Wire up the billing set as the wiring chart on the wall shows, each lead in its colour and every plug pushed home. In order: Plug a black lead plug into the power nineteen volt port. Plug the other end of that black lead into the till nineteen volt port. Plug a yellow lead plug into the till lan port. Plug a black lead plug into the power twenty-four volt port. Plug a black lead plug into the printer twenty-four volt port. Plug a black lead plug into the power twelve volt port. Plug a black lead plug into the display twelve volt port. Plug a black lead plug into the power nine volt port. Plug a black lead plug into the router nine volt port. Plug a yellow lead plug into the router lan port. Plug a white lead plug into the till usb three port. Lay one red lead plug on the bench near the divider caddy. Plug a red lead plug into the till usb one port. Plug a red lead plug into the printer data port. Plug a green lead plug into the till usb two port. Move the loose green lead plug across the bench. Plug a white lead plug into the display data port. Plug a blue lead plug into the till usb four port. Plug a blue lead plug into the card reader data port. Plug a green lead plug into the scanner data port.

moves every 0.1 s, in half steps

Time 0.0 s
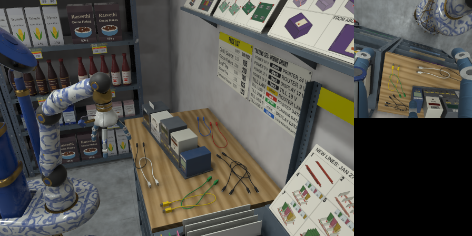C527 R433648483500600500497500600142t500418647i571541647m429541647e367626508

hold
E491491
E471472
E453455
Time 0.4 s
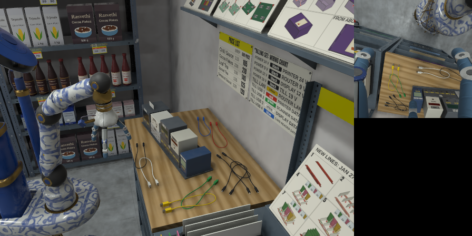C527 R433648483500600500497500600142t500418647i571541647m429541647e367626508

E450452
hold
hold
hold
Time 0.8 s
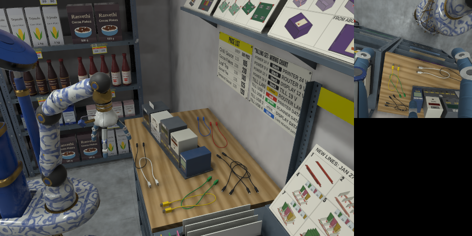C527 R433648483500600500497500600142t500418647i571541647m429541647e367626508

hold
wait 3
E499504
E495521
E491545
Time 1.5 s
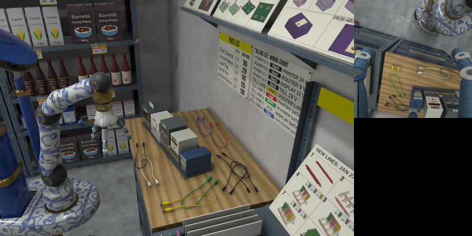C527 R433648483500600500497500600142t500418647i571541647m429541647e367626508

E488559
E490552
hold
hold
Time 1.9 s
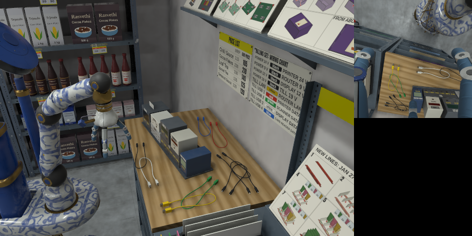C527 R433648483500600500497500600142t500418647i571541647m429541647e367626508

hold
hold
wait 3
R500496500
R500488500e500490500
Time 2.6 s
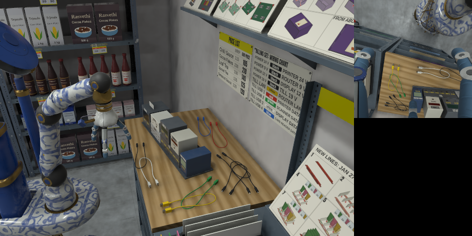C527 R433647483500600500497500600142t500418647i571541647m429541647e367626508

R500478500e498476500
R500468500e498464500
R500458500e502460500
R500448500e508460498
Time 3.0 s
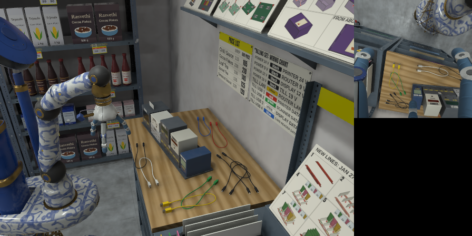C527 R433640483500600500497500600142t500418647i571541647m429541647e367620508

R500448500e506460498
R500458500e502460500
R500460500e500460500
R500458500e500460500
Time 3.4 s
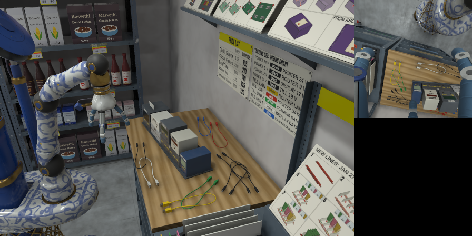C527 R433630483500600500497500600142t500418647i571541647m429541647e368611508

R500462498e498458500
R500462500e498458500
R500458500e500458500
R500458500e500458500
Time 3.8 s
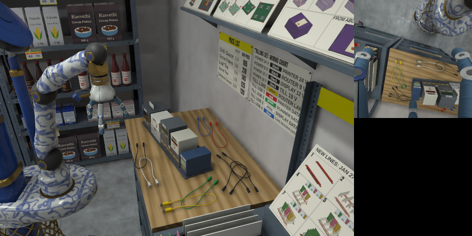C527 R433621483500600500497500600142t500418647i571541647m429541647e368601508

R500458500e500458500
R500458500e500458500
R500458500e500460500
R500460500e500460500
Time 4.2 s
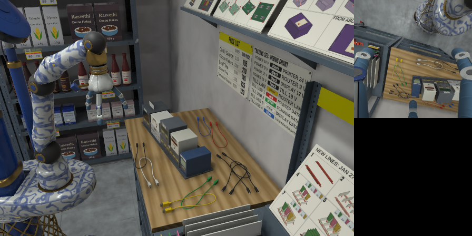C527 R433612483500600500497500600142t500418647i571541647m429541647e368592508

R500460500e500460500
R500462500e498460500
R500470500e494458502
R500480500e492466504
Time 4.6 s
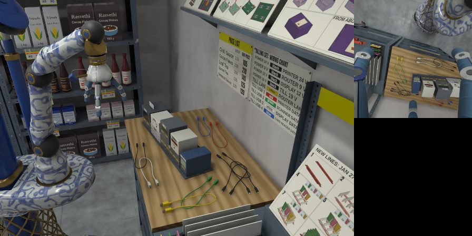C527 R433604483500600500497500600142t500418647i571541647m429541647e368583508

hold
R500498500
hold
hold
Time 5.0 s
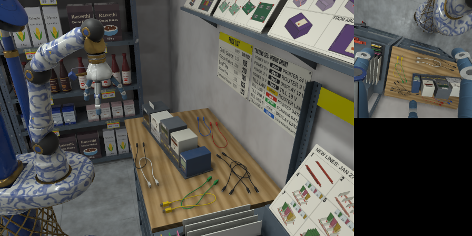C527 R433603483500600500497500600142t500418647i571541647m429541647e367581508

hold
B502501502
B507505508
B515511517
B523517526
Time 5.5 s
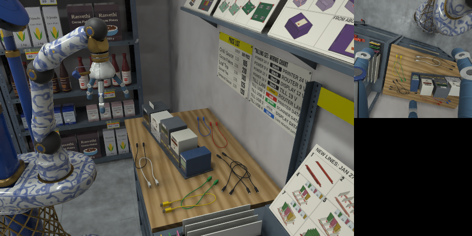C527 R437603488500600500495500600142t500418647i571541647m429541647e371581511

B529522533
B534526539
B538529544
B540532547
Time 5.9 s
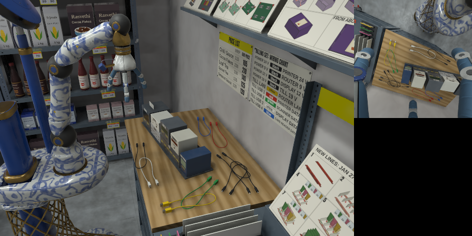C527 R453603512500600500483500599142t500418647i571541647m429541647e385581527

B541533549
B542533549
B541532547
B537528543
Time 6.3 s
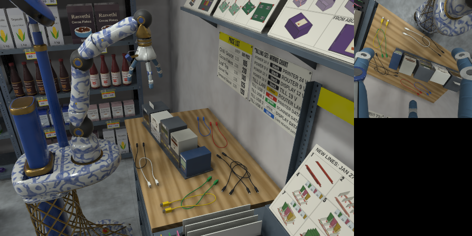C527 R469603544500600500469500595142t500418647i571541647m429541647e399581549

B533525538
B527521531
B520515523
B513509514
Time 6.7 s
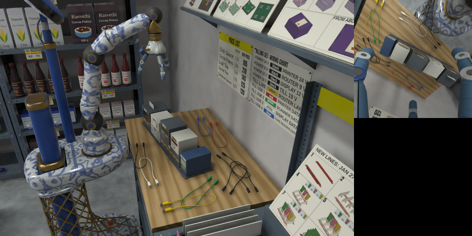C527 R477603567500600499460501591142t500418647i571541647m429541647e407581565

hold
hold
hold
hold
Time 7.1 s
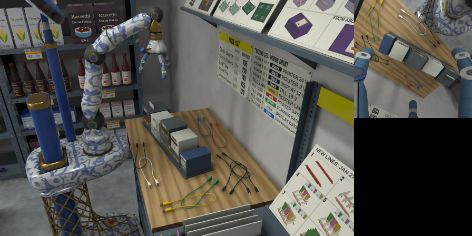C527 R478603569500600500459500591142t500418647i571541647m429541647e407581566

R505502504500502500500
R517506517499514502500
R531512528497526501500
R532512526500532500500
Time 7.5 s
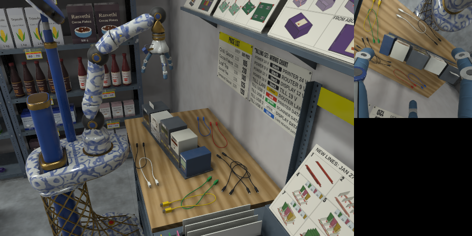C527 R481604572499600499468501595142t500418647i571541647m429541647e411582567

R522506515503536497500
R515502505504538495500
R517502506503536495500
R520502509503536495500
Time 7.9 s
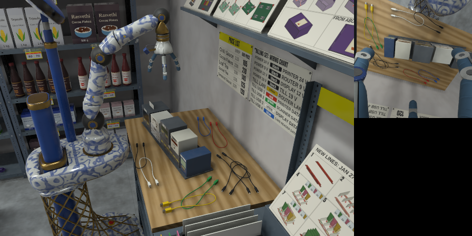C527 R486605574502600501496500600142t500418647i571541647m429541647e414583568

R520502509503536493500
R523502508504536491500
R525504512504536491500
R534506518504536491500
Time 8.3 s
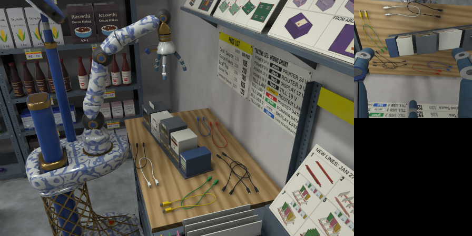C527 R491606577508600502524496597142t500418647i571541647m429541647e415583569

R536510523502536492500
R518514528500536500500
R495514529500536504500
R482512520499534506500
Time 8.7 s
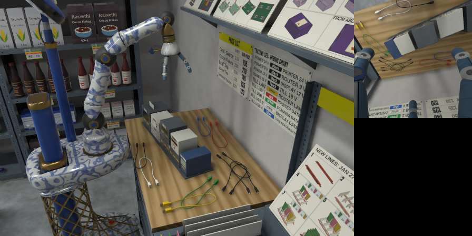C527 R495609582510600500547495588142t500418647i571541647m429541647e418584571

R477508511500536504500
R482506509501538503500
R490506508503536503500
R499506506502536505500
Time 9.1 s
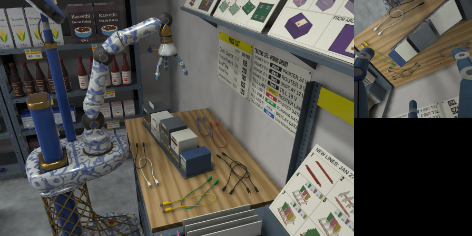C527 R491611585506600498572497569142t500418647i571541647m429541647e415583571

R506504505501536507500
R506502505503536508500
R505502504507536510500
R504500502508534510500
